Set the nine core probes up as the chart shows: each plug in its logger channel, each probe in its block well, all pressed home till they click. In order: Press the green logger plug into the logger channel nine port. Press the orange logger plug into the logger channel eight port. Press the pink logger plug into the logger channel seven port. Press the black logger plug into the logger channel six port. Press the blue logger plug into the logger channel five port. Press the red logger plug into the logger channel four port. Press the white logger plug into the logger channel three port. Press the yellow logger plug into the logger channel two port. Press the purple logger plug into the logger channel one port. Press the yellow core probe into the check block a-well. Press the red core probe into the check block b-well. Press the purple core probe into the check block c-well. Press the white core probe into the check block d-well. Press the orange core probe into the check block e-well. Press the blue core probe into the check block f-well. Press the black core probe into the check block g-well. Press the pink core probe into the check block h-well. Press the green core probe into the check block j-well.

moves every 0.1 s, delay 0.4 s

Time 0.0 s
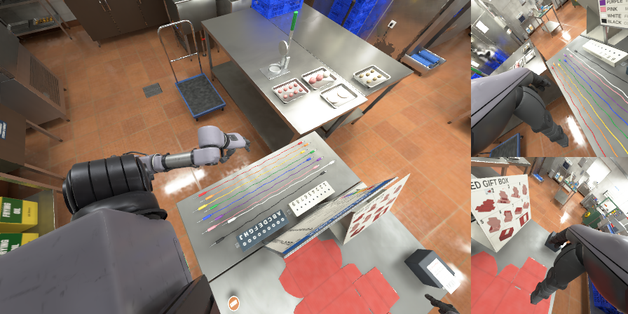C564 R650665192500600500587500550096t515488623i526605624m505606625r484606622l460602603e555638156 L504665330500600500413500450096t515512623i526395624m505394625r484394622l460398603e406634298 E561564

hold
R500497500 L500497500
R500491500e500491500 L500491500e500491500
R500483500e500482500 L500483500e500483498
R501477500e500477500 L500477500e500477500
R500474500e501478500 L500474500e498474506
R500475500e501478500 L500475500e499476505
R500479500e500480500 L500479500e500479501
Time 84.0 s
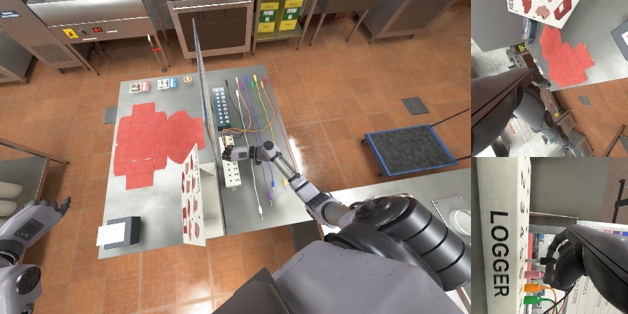C569 R484690333428542556430466437001t514535608i522556609m505546563r488544556l472541551e578649260 L356622251422549538443467425072t515512623i526396624m505456574r489460566l473463559e409614146 E466569

hold
hold
hold
R500502500t503511495i499490495
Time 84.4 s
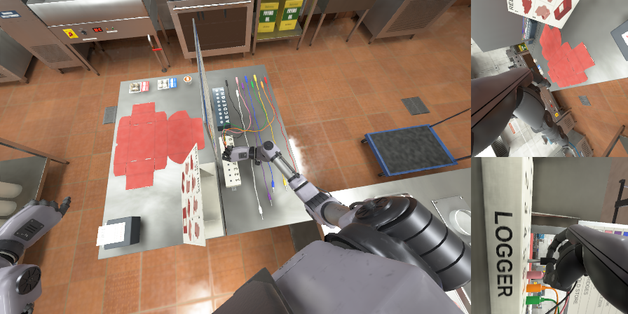C569 R484691333428542556430466437001t514535609i522556609m505546563r488543556l472541551e578649260 L356622251422549538443467425072t515512623i526396624m505456574r489460566l473463559e409614146 E466569

R500504500t502510495i499491495
R501505500
R501506500t503509496i499492495
R502507500t503510495i499490494m500499500
R502507500t504512495i499489494
R502507499t504513494i499488493
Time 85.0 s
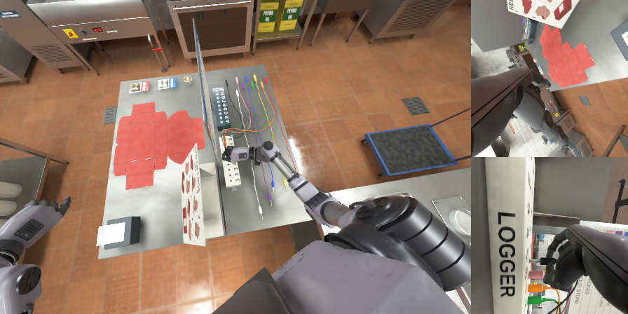C569 R484692333428542556431466437001t513535608i522556610m505546563r488543556l472541551e577649260 L356622251422549538443467425072t515512623i526396624m505456574r489460566l473463559e409614146 E466569

R501506500t505514493i499486492
R501507500t505515492i499485490
R502508499t505516492i499484490
R502509499
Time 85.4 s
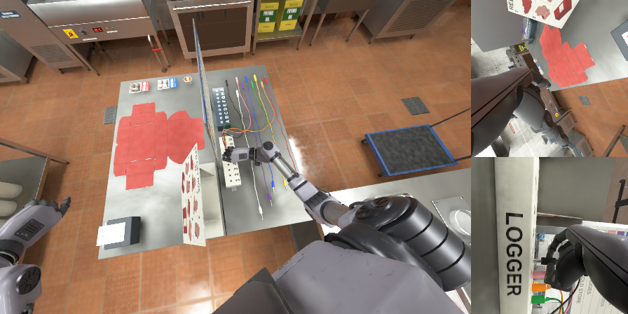C569 R485694333428542556430465437000t513535608i522556609m505545563r488543556l472541551e577649260 L356622251422549538443467425072t515512623i526396624m505456574r489460566l473463559e409614146 E466569

R502509499
R502510499
R502511499
R502510499
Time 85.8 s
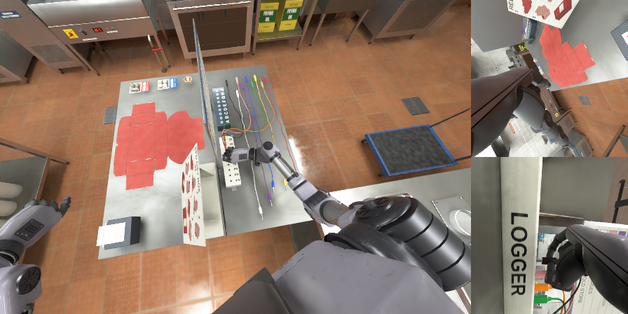C569 R484695333428541556431465437000t512536607i522556609m505545563r488543556l472541551e577649261 L356622251422549538443467425072t515512623i526396624m505456574r489460566l473463559e409614146 E466569

R502508500500500500500
hold
R502505500t508514493
hold
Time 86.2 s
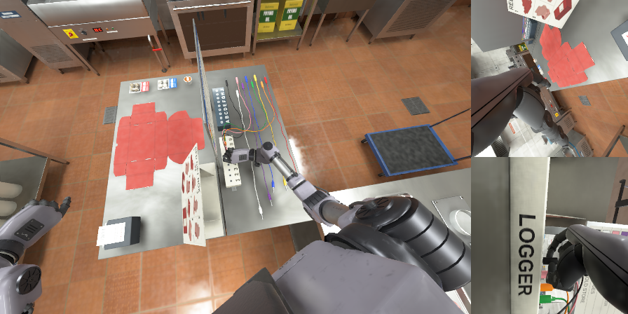C569 R485697332428542556431465437000t510537607i522556609m505545563r488543556l472541551e576649261 L356622251422549538443467425072t515512623i526396624m505456574r489460566l473463559e409614146 E466569

hold
R501502500t504507497i499491495
R500500500t499500500i500499500
R500499499t500499500i500501500
R501499499
R505497498t501500500i500501500
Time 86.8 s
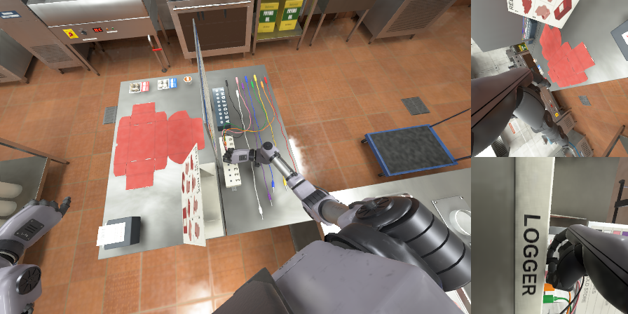C569 R485698333428541556431465437000t510537607i522556609m505545563r488543556l472541551e576649262 L356622251422549538443467425072t515512623i526396624m505456574r489460566l473463559e409614146 E466569

R510495495t500499499
R519491489t500495499i500505499m500500501
R528488485498501499500t503496500i501505499m500499505r500498505l500498504
R536487482490504495500t504496501m500498507r500497506l500499504
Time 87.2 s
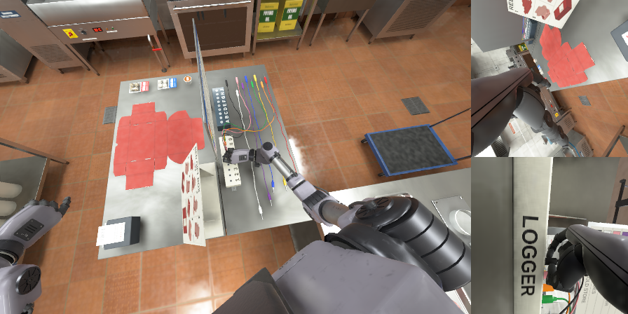C569 R485697332428542556431465437002t510535608i522558610m505545563r488543556l472541551e576649261 L356622251422549538443467425072t515512623i526396624m505456574r489460566l473463559e409614146 E466569

R540487480483506492500i500501500m500498508r500498508l500499504
R539488481479507490500t502499501m500500506r500499506l500499504
R535491483478508490500t502500501m500501504r500500504l500499504
R532493486479508490500l500499503
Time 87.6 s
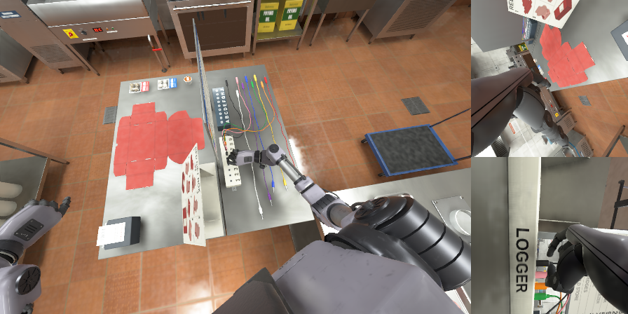C569 R491695329429542556430465437005t510532607i522561609m505545563r488543556l472541551e586648257 L356622251422549538443467425072t515512623i526396624m505456574r489460566l473463559e409614146 E466569

R530495486478508490500t501500500m500500502l500499502
R530497487478508489500m500500501
R528499488478508489500
R526500488478508489500
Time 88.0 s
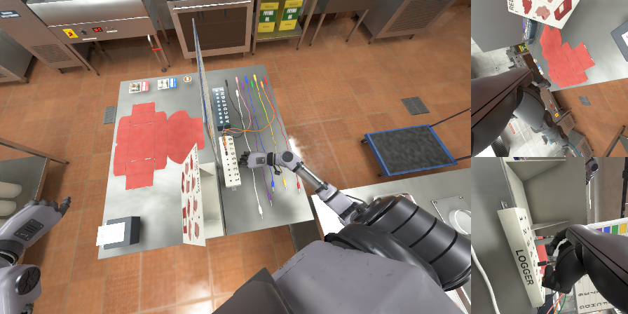C569 R510690320443568546419461456008t515530608i522563609m505543573r489540565l473538557e605641250 L356622251422549538443468425072t515512623i526396624m505456574r489460566l473463559e409614146 E466569

R526501489478508489500
R525502490478508489500
R525504490477508489500
R523506490478508489500
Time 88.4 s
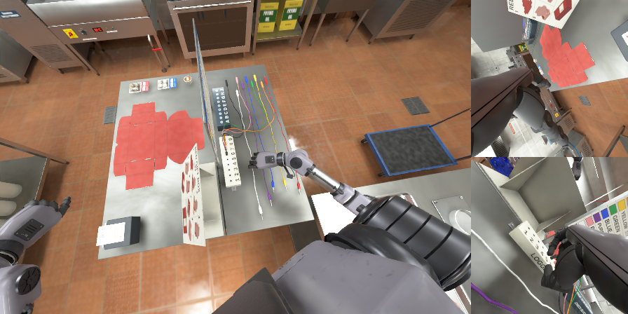C569 R524689314460588527409465478008t515530608i522563609m505543574r489540566l473537559e617633251 L356622251422549538443467425072t515512623i526396624m505456574r489460566l473463559e409614146 E466569

R523508490478508489500
R522511491478508489500
R521513492478507490500
R516514494481506491500
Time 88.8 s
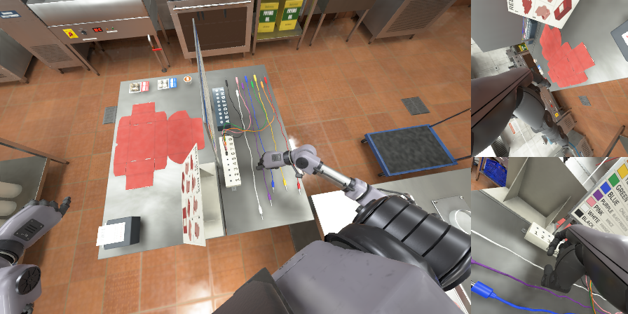C569 R535690309478597500403478499008t515530608i522563609m505543574r489540566l473537559e624625256 L356622251422549538443467425072t515512623i526396624m505456574r489460566l473463559e409614146 E466569

R512515495485505493500
R507516497492503496500
R505515498497501498500
R502510499
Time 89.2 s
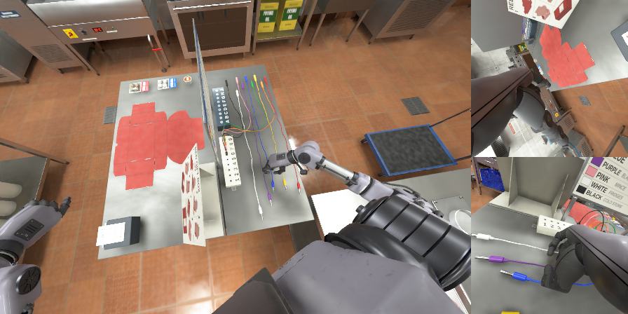C569 R545695304492595470401496515008t515530608i522563609m505543574r489540566l473537559e625623260 L356622251422549538443467425072t515512623i526396624m505456574r489460566l473463559e409614146 E466569

R501505500
hold
R500501500
hold
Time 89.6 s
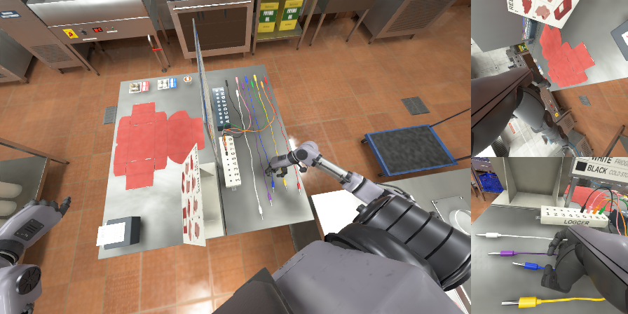C569 R550701302497590457402506520008t515530608i522563609m505543574r489540566l473537559e621627260 L356622251422549538443467425072t515512623i526396624m505456574r489460566l473463559e409614146 E466569

hold
hold
R499506490500502500500
R497512481500503500500
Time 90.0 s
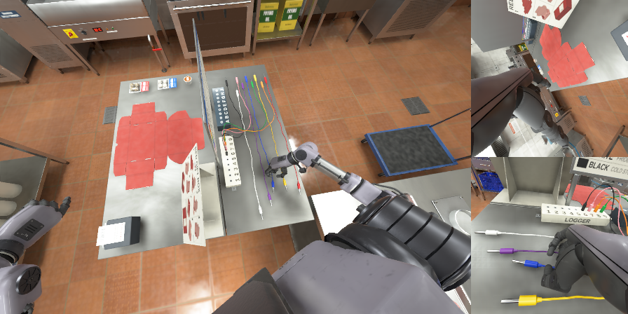C569 R550702302497590457402506520008t515530608i522563609m505543574r489540566l473537559e620628259 L356622251422549538443467425072t515512623i526396624m505456574r489460566l473463559e409614146 E466569

R497515480
R499514487
R500512495
R500509497
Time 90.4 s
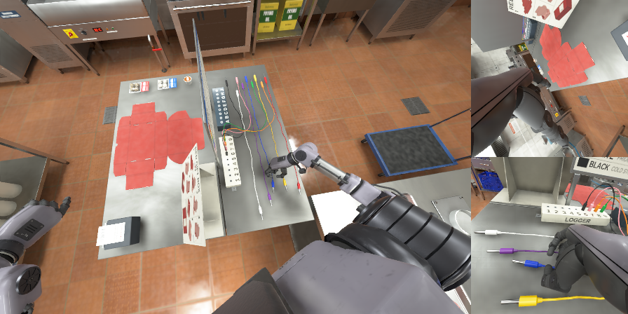C569 R550703300497591458402506521008t515530608i522563609m505543574r489540566l473537559e620629257 L356622252422549538443467425072t515512623i526396624m505456574r489460566l473463559e409614146 E466569

R500506499
R501504500
hold
R500501500
